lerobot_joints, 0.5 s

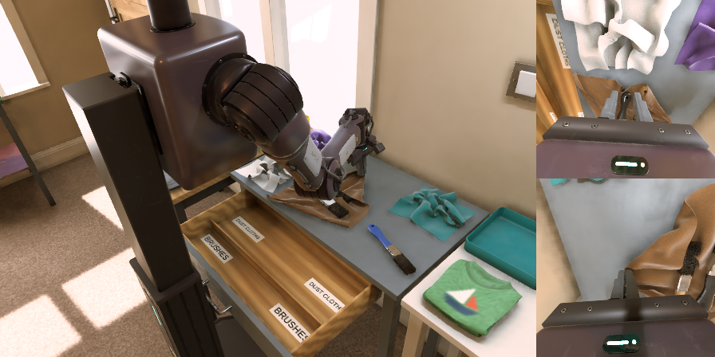R joints 28 -8 -27 58 -6 -78 -56, 583 -7 846, 17 0 -98, -98 0 -17, 2. L joints 26 40 -43 102 -80 -39 33, 418 149 887, 10 -18 -98, 99 0 10, 28. Torso joints 847. Base. Camera -241 -683 1613, 45 67 -59, 78 -61 -10
{"right_j1.pos": 28.5, "right_j2.pos": -7.9, "right_j3.pos": -26.9, "right_j4.pos": 57.7, "right_j5.pos": -6.1, "right_j6.pos": -77.5, "right_j7.pos": -56.2, "right_grip.pos": 2, "left_j1.pos": 26.1, "left_j2.pos": 40.4, "left_j3.pos": -43.4, "left_j4.pos": 102.0, "left_j5.pos": -80.3, "left_j6.pos": -38.9, "left_j7.pos": 33.5, "left_grip.pos": 25, "t1.pos": 846.7, "forward.pos": 0.0, "left.pos": 0.0, "turn_left.pos": 0.0}

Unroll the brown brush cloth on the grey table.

{"right_j1.pos": 31.8, "right_j2.pos": -9.8, "right_j3.pos": -25.1, "right_j4.pos": 48.7, "right_j5.pos": -6.5, "right_j6.pos": -74.0, "right_j7.pos": -56.7, "right_grip.pos": 3, "left_j1.pos": 26.2, "left_j2.pos": 40.4, "left_j3.pos": -43.4, "left_j4.pos": 102.0, "left_j5.pos": -80.3, "left_j6.pos": -38.9, "left_j7.pos": 33.5, "left_grip.pos": 25, "t1.pos": 846.7, "forward.pos": 0.1, "left.pos": 0.0, "turn_left.pos": 0.0}
